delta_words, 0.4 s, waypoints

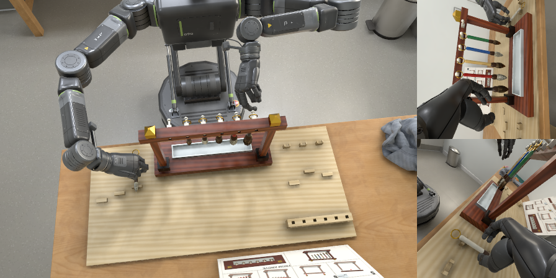R -268 1023 350, 0 100 1, 99 0 10, 31, tips 15 24 124, 24 70 125, 6 70 125, -10 40 66, -21 39 60. L 135 892 525, 48 77 -43, 56 11 82, 24, tips 15 -27 125, 24 -66 126, 6 -66 125, -10 -40 66, -21 -39 59. Base. Camera 1090, -1 91 41, 100 2 0

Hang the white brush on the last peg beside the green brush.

R up 1t500500500i500500500r500500500l500499500 L right 110 up 1 away 2 tipaway 11 ccw 16 tipleft 18 open 1t500500500i500500500m500500500l501500500 B500500500
